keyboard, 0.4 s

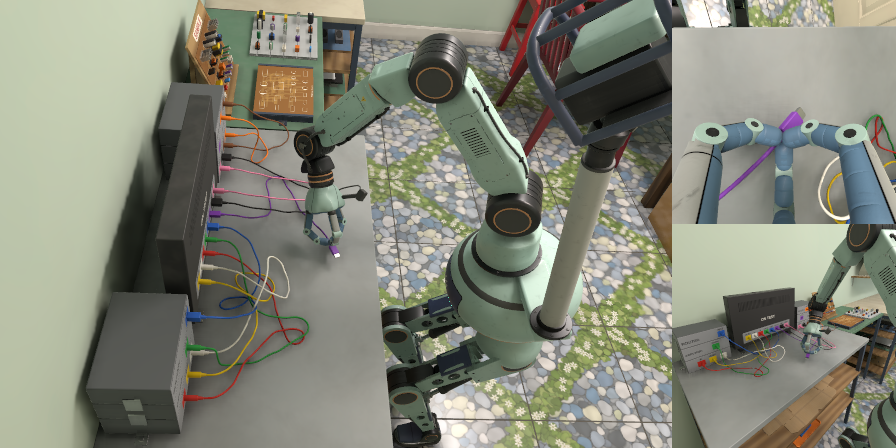R 89 1085 947, 22 84 -49, -63 -26 -73, 3, tips 0 -11 132, 6 3 131, -9 5 132. Base. Camera 1123, 7 73 68, 100 -9 0

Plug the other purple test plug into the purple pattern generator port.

> r19 x3 index -2 -2 -1
